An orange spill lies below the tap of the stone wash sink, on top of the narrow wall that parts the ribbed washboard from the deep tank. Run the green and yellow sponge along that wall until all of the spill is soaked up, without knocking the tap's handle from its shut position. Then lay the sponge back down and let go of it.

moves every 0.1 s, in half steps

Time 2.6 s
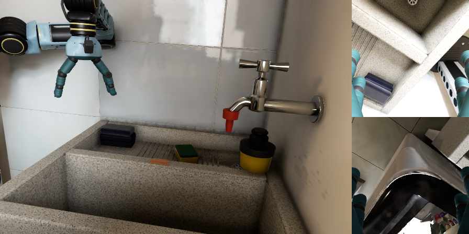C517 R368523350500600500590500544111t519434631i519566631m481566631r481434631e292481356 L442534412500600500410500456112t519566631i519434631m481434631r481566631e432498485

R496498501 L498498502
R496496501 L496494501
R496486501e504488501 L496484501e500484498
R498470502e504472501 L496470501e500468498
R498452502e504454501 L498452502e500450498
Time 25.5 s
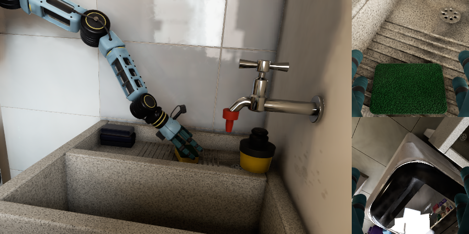C517 R368488349500600500590500544111t519434631i519566631m481566631r481434631e292446356 L517588457575564516521500402110t519563631i519437631m481437631r481563631e430495471

hold
hold
hold
hold
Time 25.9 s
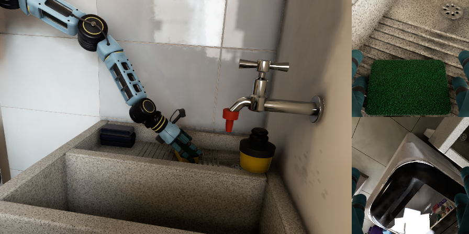C517 R368488350500600500590500544111t519434631i519566631m481566631r481434631e292446356 L517591457576563516521500402110t519563631i519437631m481437631r481563631e429498469

hold
Lt500489500i500512500m500512500r500488500
hold
Lt500490500i500511500m500511500r500489500
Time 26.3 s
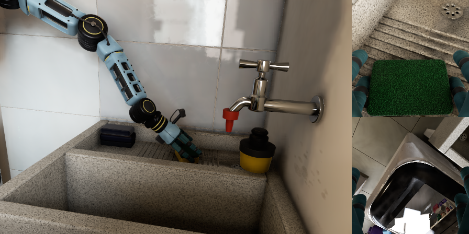C517 R368488350500600500590500544111t519434631i519566631m481566631r481434631e292446356 L517591457576563516521500402093t519555632i519445631m481445632r481555632e429498469

Lt500490499i500510499m500510499r500490499
Lt500497500i500505501m500506501r500494501
Lt500488500i500520500m500521500r500479500
Lt500497500i500503500m500505500r500495500
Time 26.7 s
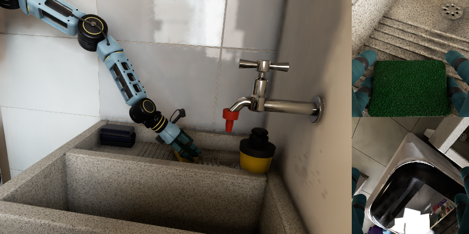C517 R368488350500600500590500544111t519434631i519566631m481566631r481434631e292446356 L517591457576563516521500402074t519546631i519456632m481451631r481548631e429498469

Lt500499500i500501500
L496498501i500494500m500502500r500499500
Lt500501500i500496500m500504500
Lm500506500r500495500
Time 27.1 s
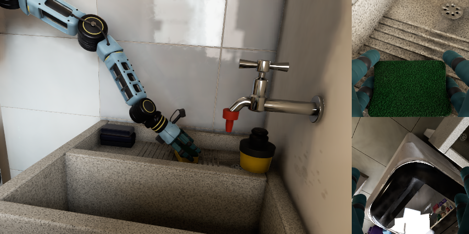C517 R368488350500600500590500544111t519434631i519566631m481566631r481434631e292446356 L517591457576563516521500402072t519545631i519457632m481451631r481549631e429498469

Li500499499r500494500
L496486499496498499500m500507500r500493500
L495468495492494501500
L492458490481486505500m500507501r500493501
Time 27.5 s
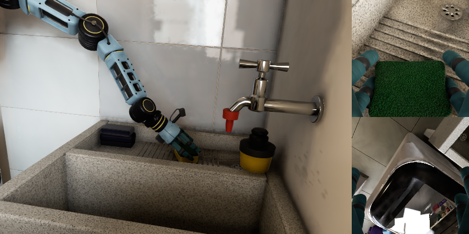C517 R368488350500600500590500544111t519434631i519566631m481566631r481434631e292446356 L517589456576563516522499402073t519545631i519456631m481453631r481547631e429496470

L488458486472480509500m500507500
L485466481465476514500m500508500r500493500
L486476477462474518500m500508500r500493500
L486482475460472517500r500493500
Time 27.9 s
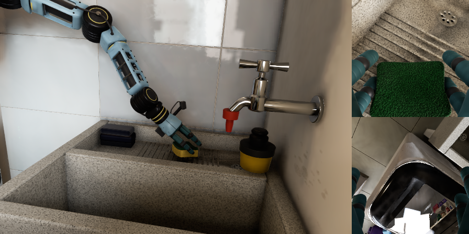C517 R368488350500600500590500544111t519434631i519566631m481566631r481434631e292446356 L515584454570570514533485407073t519545631i519456631m481454631r481546631e431490475

L486486475458472519500m500507501r500493500
L486488475458472519500
L486488477458472519500m500507501
L486488477458474519500
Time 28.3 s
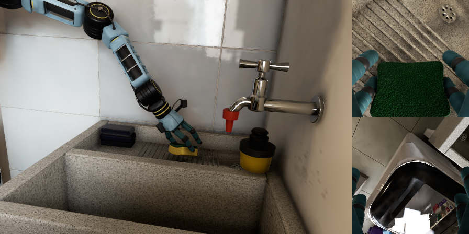C517 R368488350500600500590500544111t519434631i519566631m481566631r481434631e292446356 L513583450561579507549470418073t519545631i519456631m481455631r481545631e432487477

L484490477458476519500m500507500
L484492477458476519500m500507500
L482494474456478521500
L480498474456480521500m500507500r500493501
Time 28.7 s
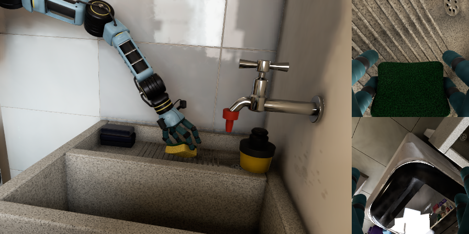C517 R368488350500600500590500544111t519434631i519566631m481566631r481434631e292446356 L511582446552585496562459433073t519545631i519456631m481455631r481545631e432485478

L480498474456482521500
L478500476453486522500
L476502473453488522500
L476504473451490522500
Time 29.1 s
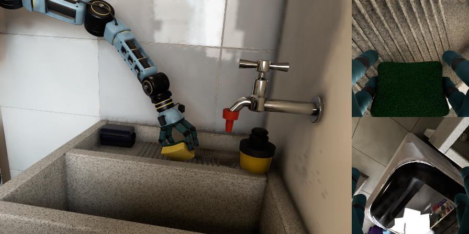C517 R368488350500600500590500544111t519434631i519566631m481566631r481434631e292446356 L508583441543588480573453449073t519545631i519456631m481455631r481544631e432485480

L476506473451490522500
L475508471451490522500r500494500
L476508473452492520500
L475508471452492520500
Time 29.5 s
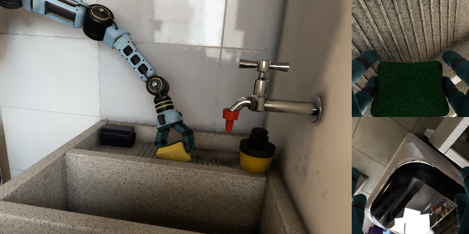C517 R368488350500600500590500544111t519434631i519566631m481566631r481434631e292446356 L505585437534585460581452465073t519545631i519456631m481455631r481544631e430489481

L473508469452494520500
L471508466456494519500
L472508465463496516500
L469506470473496515500
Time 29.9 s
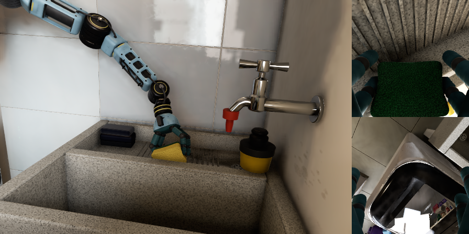C517 R368488350500600500590500544111t519434631i519566631m481566631r481434631e292446356 L501586431527577442586454479073t519545631i519456631m481455631r481544631e428497480

L463504479482498519500
L459502489492498523500
L454500496498498524500m500506500r500494500
L464494508506498521500
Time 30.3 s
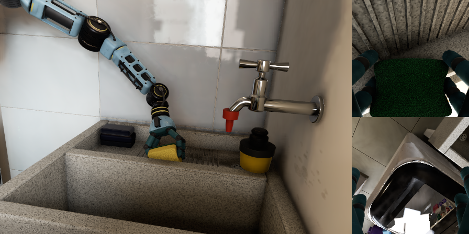C517 R368488350500600500590500544111t519434631i519566631m481566631r481434631e292446356 L496587429520575437591462484073t519545631i519456631m481456631r481546631e427498481

L486488522518500513500r500492500
L507482532532500504500
L524478539541502495500
L531476542545504488500r500492500
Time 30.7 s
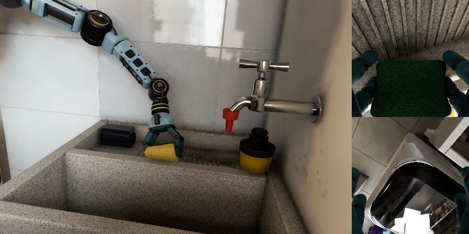C517 R367488349500600500590500544111t519434631i519566631m481566631r481434631e292446356 L495586432516583447593469479073t519545631i519456631m481456631r481546631e429492481

L529478540548506482500m500505500r500492500
L526480537548506480500r500492500
L525482533549506478500
L523482531549508478500
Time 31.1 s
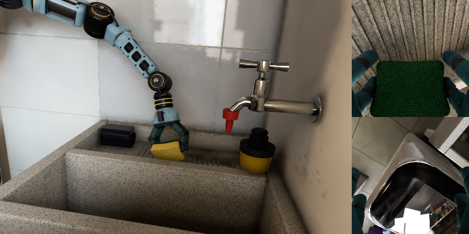C517 R368488350500600500590500544111t519434631i519566631m481566631r481434631e292446356 L500583438523592469589467468073t519545631i519456631m481455631r481544631e431486481

L523482531549508478500
L523484531549508478500
L523484531549508478500
L523486529547508478500
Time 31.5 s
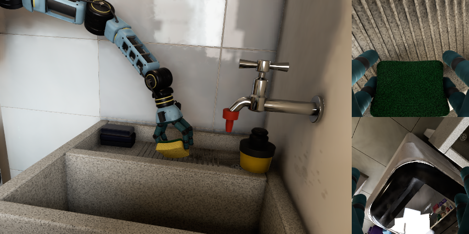C517 R368488349500600500590500544111t519434631i519566631m481566631r481434631e292446356 L504581443532594491584468456073t519545631i519456631m481455631r481544631e432484479

L520486526544506479500
L515488521537506484500
L510490514m500506500
L503492509513502494500
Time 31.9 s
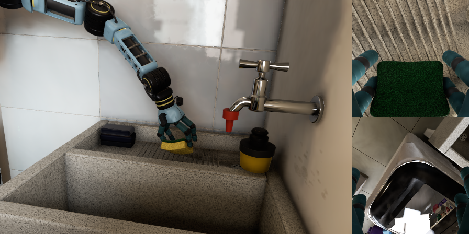C517 R368488350500600500590500544111t519434631i519566631m481566631r481434631e292446356 L508580447540591509579470447073t519545631i519456631m481455631r481544631e432485477

L499496504505500497500
hold
Lr500494501
hold
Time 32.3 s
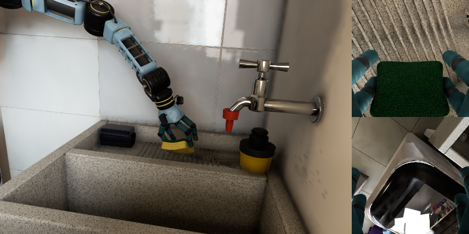C517 R368488350500600500590500544111t519434631i519566631m481566631r481434631e292446356 L508580448541590511579471446073t519545631i519456631m481455631r481544631e432485476

L497498504505504497500
L503500507511514494500
L506502511520522489500e502502486
L510504514525530486500
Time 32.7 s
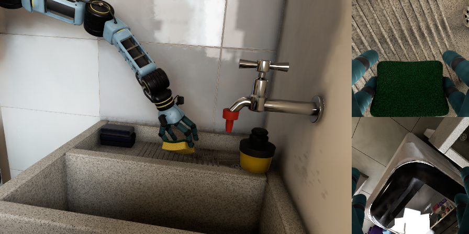C517 R368488350500600500590500544111t519434631i519566631m481566631r481434631e292446356 L509580448544589513575471441073t519545631i519456631m481455631r481544631e432485476

L511504516529534483500
L511506518530536481500r500494500
L511506518532536481500
L511506518532536481500
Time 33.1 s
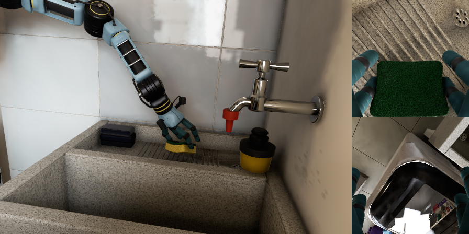C517 R368488350500600500590500544111t519434631i519566631m481566631r481434631e292446356 L511581451554582517561476424073t519545631i519456631m481455631r481544631e433486475

L511506516532536481500
L511508518531536483500
L511508518531536483500m500507501
L511508518532536481500
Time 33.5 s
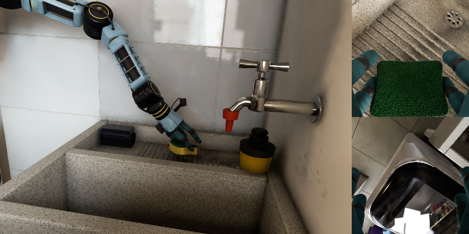C517 R368488350500600500590500544111t519434631i519566631m481566631r481434631e292446356 L514582454565574519543485411073t519545631i519456631m481455631r481544631e432488474

L511514518529534483500
L509524516527532485500
L508534514522526488500
L505540509516520493500
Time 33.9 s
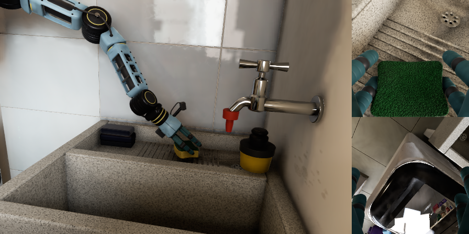C517 R368488350500600500590500544111t519434631i519566631m481566631r481434631e292446356 L516586456574565517526496404073t519545631i519456631m481455632r481544631e431492472

L501534506511512496500r500495499
L497522506m500506499
hold
Lr500494500
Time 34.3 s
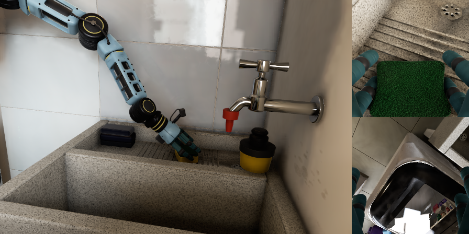C517 R368488349500600500590500544111t519434631i519566631m481566631r481434631e292446356 L517590457576563516521500402073t519545631i519456631m481455631r481546630e429497469

hold
hold
Lt500506500i500494500m500500501r500499501
Lt500518500i500482500m500486502r500513502
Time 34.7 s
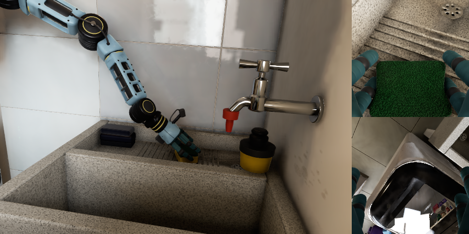C517 R368488350500600500590500544111t519434631i519566631m481566631r481434631e292446356 L517591457576563516521500402075t519546631i519455631m481455631r481546631e429497469

Li500482500m500482501r500516501
Lm500484500r500515500
Lm500491499
Lm500498499r500503499
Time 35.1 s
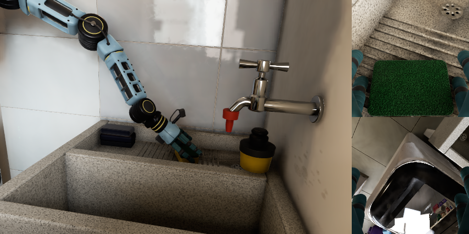C517 R368488350500600500590500544111t519434631i519566631m481566631r481434631e292446356 L517591457576563516521500402109t519562631i519437631m481436632r481564631e429497469

hold
Lr500499500
L496494499r500499500
L496482501
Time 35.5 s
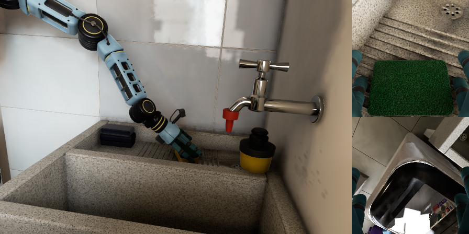C517 R368488350500600500590500544111t519434631i519566631m481566631r481434631e292446356 L517591457576563516521500402110t519563631i519437631m481437631r481564631e429497469

L498464502
L498446502
L496432499498498502500
L493422493496492509500
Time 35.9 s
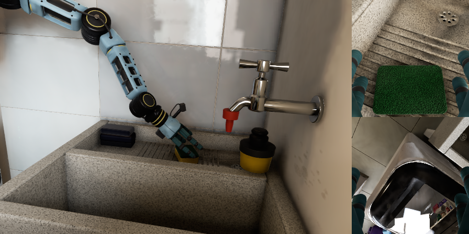C517 R368488350500600500590500544111t519434631i519566631m481566631r481434631e292446356 L517584457576563516521500402110t519563631i519437631m481437631r481563631e431491473

L490416486493484517500
L487418479492478525500
L486422475488474530500
L485426471488472532500
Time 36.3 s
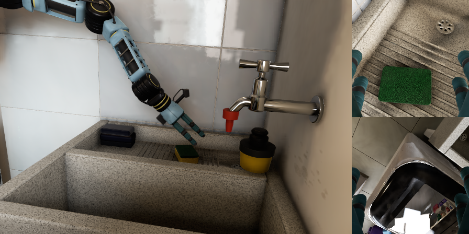C517 R368488350500600500590500544111t519434631i519566631m481566631r481434631e292446356 L515572454567571521531499405110t519563631i519437631m481437631r481563631e433482479

L485430471486472534500
L485438471486474532500
L486446475489478528500
L489462482492484521500
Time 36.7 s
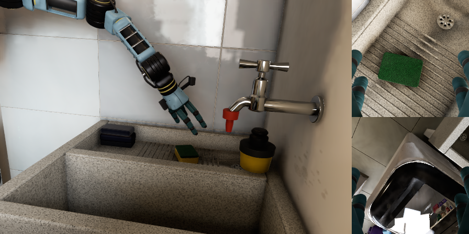C517 R368488350500600500590500544111t519434631i519566631m481566631r481434631e292446356 L513563450551583524544499410110t519563631i519437631m481437631r481563631e433479479

L492476490
hold
hold
hold
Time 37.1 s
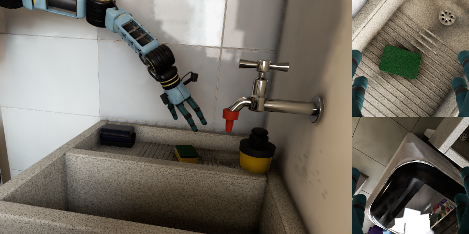C517 R368488350500600500590500544111t519434631i519566631m481566631r481434631e292446356 L513560449545586524547500412110t519563631i519437631m481437631r481563631e434478478

hold
hold
hold
hold
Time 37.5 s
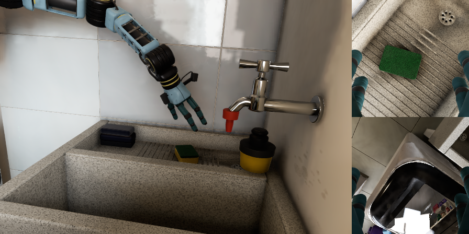C517 R368488350500600500590500544111t519434631i519566631m481566631r481434631e292446356 L513560449545586525548500412110t519563631i519437631m481437631r481563631e433478478

hold
hold
hold
hold
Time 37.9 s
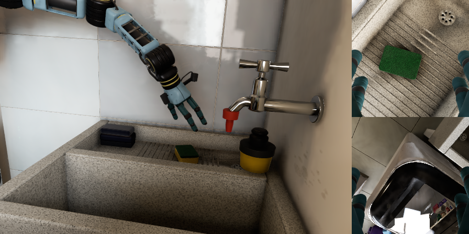C517 R368488350500600500590500544111t519434631i519566631m481566631r481434631e292446356 L513560449545586525547500412110t519563631i519437631m481437631r481563631e433478478

hold
hold
hold
hold
